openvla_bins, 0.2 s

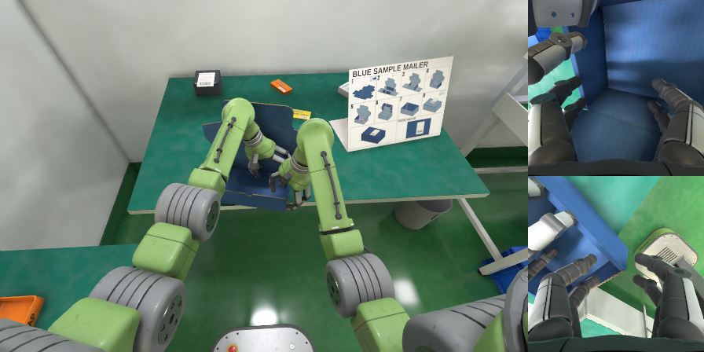R 66 57 750, -19 57 80, 64 69 -34, 53, tips 18 -34 147, 18 34 146, -18 34 146, -18 -34 147. L 34 -23 834, 41 55 72, -89 10 44, 100, tips 19 59 146, 18 -57 147, -18 -54 147, -18 59 147. Base. Camera 722, 0 -60 -80

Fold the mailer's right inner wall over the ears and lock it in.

131 121 120 125 152 154 108 128 128 128 128 128 128 128 128 128 128 128 128 116 111 109 128 123 131 173 128 120 127 128 100 129 128 116 126 128 119 128 128 128 128
